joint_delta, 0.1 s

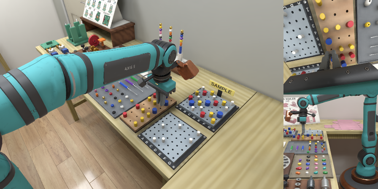R joints -13 -2 108 0 75 9, 610 131 41, 0 0 -100, -8 100 0, 10. Camera 232 -296 565, 42 64 -65, 80 -59 -6

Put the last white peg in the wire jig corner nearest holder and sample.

R530493489500518471490
